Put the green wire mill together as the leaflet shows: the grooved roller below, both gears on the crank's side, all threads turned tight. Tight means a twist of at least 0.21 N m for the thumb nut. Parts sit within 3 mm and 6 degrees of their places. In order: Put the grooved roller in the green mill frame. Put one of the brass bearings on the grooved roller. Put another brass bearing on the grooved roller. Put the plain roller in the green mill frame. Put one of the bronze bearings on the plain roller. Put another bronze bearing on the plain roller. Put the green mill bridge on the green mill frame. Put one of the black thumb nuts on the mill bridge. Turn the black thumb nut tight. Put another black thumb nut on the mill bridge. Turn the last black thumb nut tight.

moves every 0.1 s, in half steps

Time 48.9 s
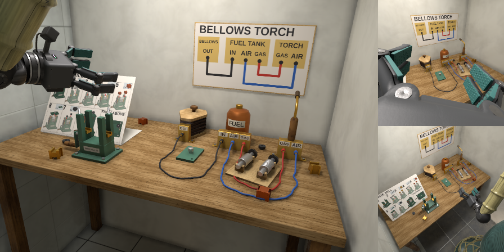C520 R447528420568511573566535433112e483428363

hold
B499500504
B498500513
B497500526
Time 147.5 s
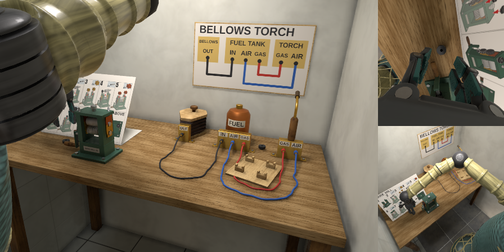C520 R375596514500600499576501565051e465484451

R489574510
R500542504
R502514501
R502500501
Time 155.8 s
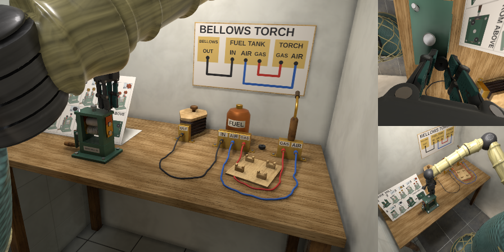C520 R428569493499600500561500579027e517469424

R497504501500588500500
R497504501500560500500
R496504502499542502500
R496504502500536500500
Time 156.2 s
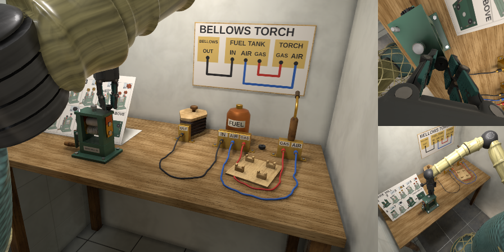C520 R428569492500600500589500546027e515465423

R496504502500536500500
R499500502500496500500
hold
hold
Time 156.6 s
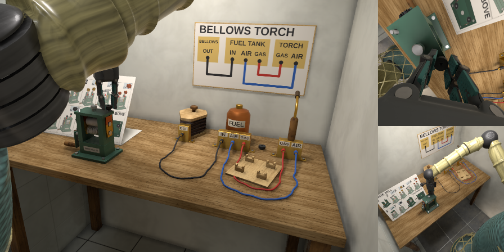C520 R428569492500600500590500544027e515464423

hold
hold
R497500501500516500500
R497500501500530500500
R499500502500522500500
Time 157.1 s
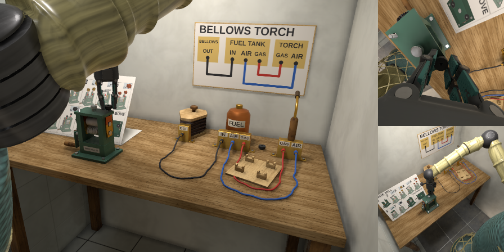C520 R428569492500600500594500534027e514463423

R499500502500508500500
hold
hold
R499500502500514500500
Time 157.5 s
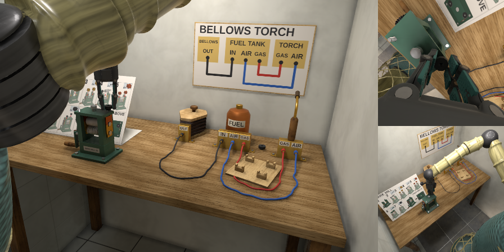C520 R428569492500600500595500531027e514463423

R499500502500526500500
R499500502500520500500
hold
hold
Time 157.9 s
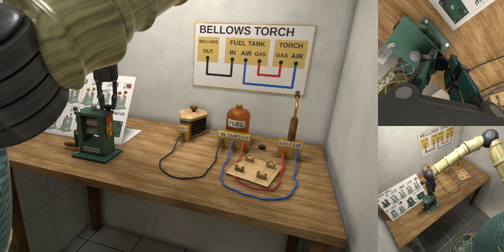C520 R428569492500600500598500518027e513461423

R499500502500514500500
R499500502500524500500
R499500502500518500500
hold
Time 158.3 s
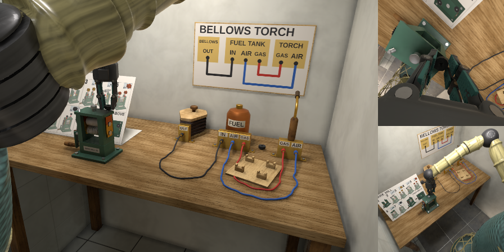C520 R428569492500600500600500507027e512460423

hold
R499500502500514500500
R499500502500524500500
R499500502500516500500
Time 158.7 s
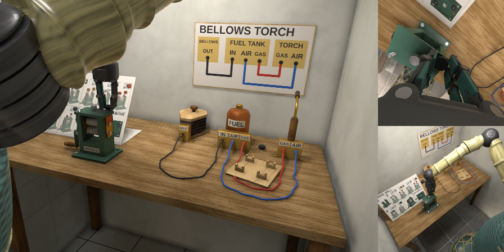C520 R428569492500600500600500498027e511459423

R499500502500506500500
hold
hold
R499500502500514500500
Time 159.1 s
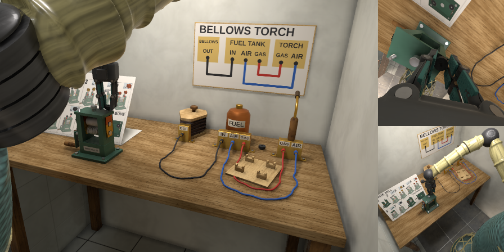C520 R428569492500600500600500495027e511459423

R499500502500524500500
R499500502500518500500
hold
hold
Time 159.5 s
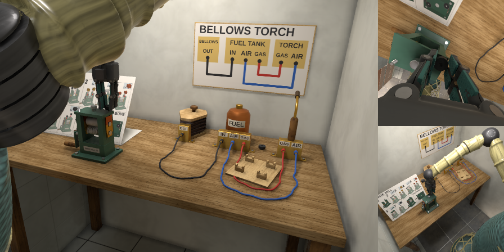C520 R428569492500600500599500483027e510458423

R499500502500522500500
R499500502500550500500
R499500502500578500500
R499500502500600500500
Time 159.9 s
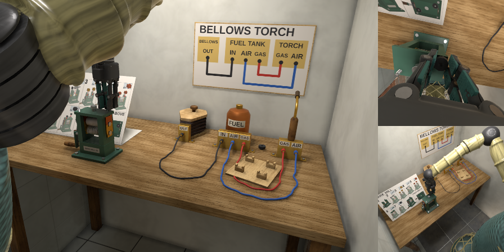C520 R428569493500600500587500451027e507454422

R499500502500610500500
R499500502500610500500
R500500500500610500500
R500500500500610500500
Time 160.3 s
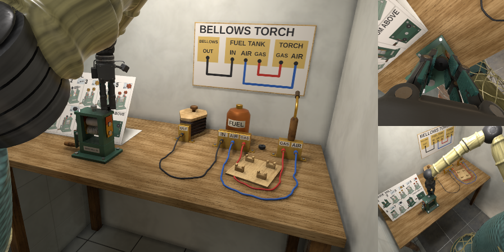C520 R428569493499600500523500403027e498444421

R500500500500602500500
R500500500501588498500
R500500500501568498500
R498500499500544500510
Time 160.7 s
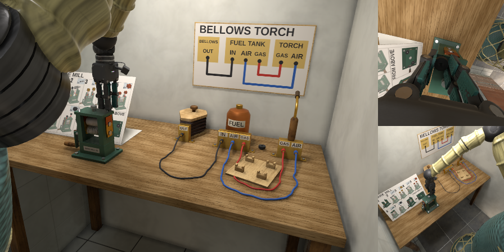C520 R428569493499600500457500409027e487436420

R500500500500502500507
R500500500501460498500
R500500500501424498500
R500500500500400500500
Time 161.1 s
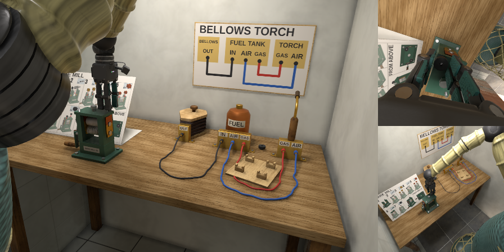C520 R428569493500600500480500402034e491439420

R500500500500392500500
R500500500500390500500
R498500499500390500500
R498500499500390500500
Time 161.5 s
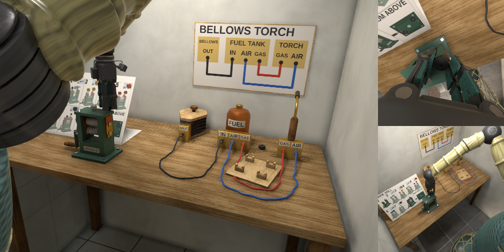C520 R428569493500600500559500419034e503450422

R500500500500390500500
R500500500500390500500
R500500500500392500500
R500500500500394500500
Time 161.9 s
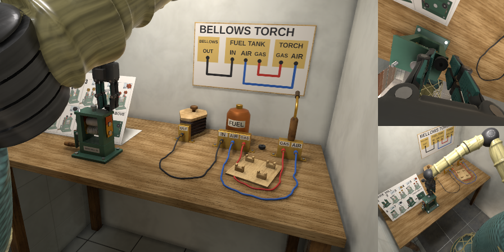C520 R428569493500600500599500489034e511459423

R499500502502396501500
R498502499500396500500
R498500499500394500500
R498500499500394500500
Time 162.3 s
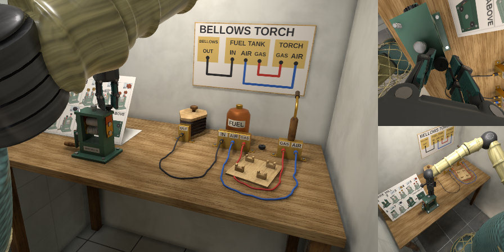C520 R428569493500600500577500564034e516467424

R500500500500396500500
R500502500500396500500
R500500500500396500500
R500500500500394500500
